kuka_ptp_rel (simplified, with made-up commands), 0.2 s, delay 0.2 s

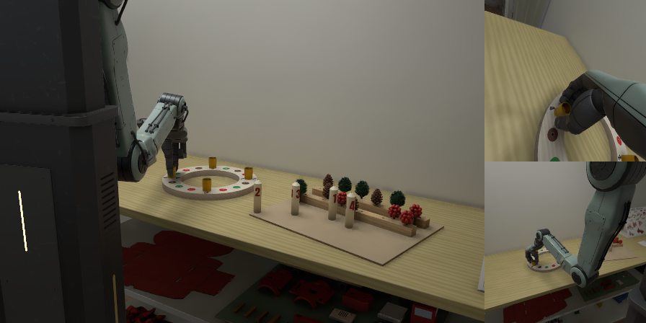R joints -3 8 102 9 -75 -14, 617 82 56, 0 0 -100, 95 31 0, 33, tips 20 30 149, 31 82 150, 8 82 149, -13 48 80. Torso joints 647. Base. Camera -813 -559 506, 93 26 -26, 27 -96 1

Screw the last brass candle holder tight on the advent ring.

PTP_REL {A1 2.61, A2 4.19, A3 -5.56, A4 8.45, A5 -6.64, A6 -16.51}
GRIP(33.6)
